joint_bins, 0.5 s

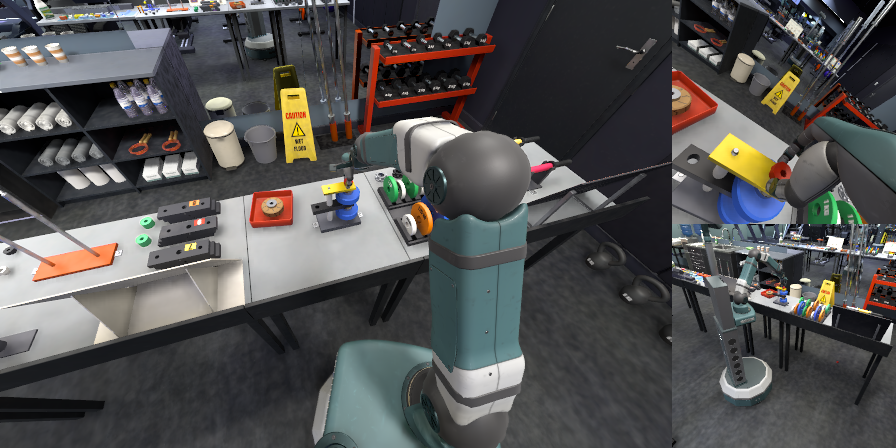R joints -24 29 97 17 6, 620 271 979, -2 6 -100, 95 32 0, 11, tips 15 28 124, 15 64 125, 6 44 64. Torso joints 599. Base. Head 11 53. Camera 13 189 1543, 60 12 -80, 19 -98 0

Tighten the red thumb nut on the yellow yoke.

131 123 143 108 190 0 128 127 129 128 128 128 128 129 127 128 128 128 128 128 128
